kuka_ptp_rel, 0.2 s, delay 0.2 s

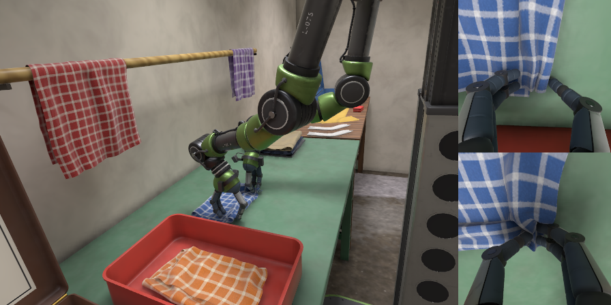R joints -10 0 76 40 -72 89, 436 -90 22, 1 -2 -100, 0 -100 2, 2, tips 0 -11 144, 12 10 146, -12 7 146. L joints -16 14 57 10 -110 15, 437 101 22, 0 0 -100, -100 1 0, 46, tips 0 32 145, 12 -31 146, -12 -31 146. Torso joints 782. Base. Camera 12 793 521, 48 -81 -33, -88 -47 -10

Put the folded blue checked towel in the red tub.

R: PTP_REL {A1 0.01, A2 0.03, A3 -0.05, A4 0.01, A5 0.00, A6 -0.01}
R: GRIP(0.0)
L: PTP_REL {A1 -0.31, A2 -1.49, A3 2.44, A4 0.04, A5 -0.31, A6 0.44}
L: GRIP(46.2)
